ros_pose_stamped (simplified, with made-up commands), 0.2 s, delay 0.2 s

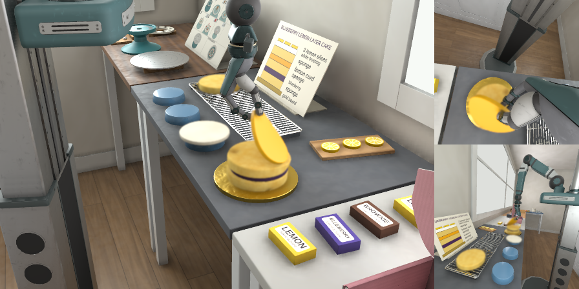R 420 -6 1041, 56 -21 -80, -75 27 -60, 8, tips 16 37 124, 21 59 126, 4 60 125. Camera 269 -979 1469, 6 89 -46, 100 -7 -1
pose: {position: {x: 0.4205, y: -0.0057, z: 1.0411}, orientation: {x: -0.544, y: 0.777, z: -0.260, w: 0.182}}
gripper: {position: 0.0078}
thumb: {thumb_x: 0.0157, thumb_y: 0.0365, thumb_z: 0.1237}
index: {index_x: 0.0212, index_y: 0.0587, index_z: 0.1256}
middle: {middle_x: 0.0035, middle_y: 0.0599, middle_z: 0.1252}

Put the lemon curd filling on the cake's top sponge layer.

pose: {position: {x: 0.3901, y: 0.0059, z: 1.0037}, orientation: {x: -0.544, y: 0.777, z: -0.259, w: 0.181}}
gripper: {position: 0.0000}
thumb: {thumb_x: 0.0156, thumb_y: 0.0416, thumb_z: 0.1222}
index: {index_x: 0.0207, index_y: 0.0539, index_z: 0.1234}
middle: {middle_x: 0.0037, middle_y: 0.0581, middle_z: 0.1244}
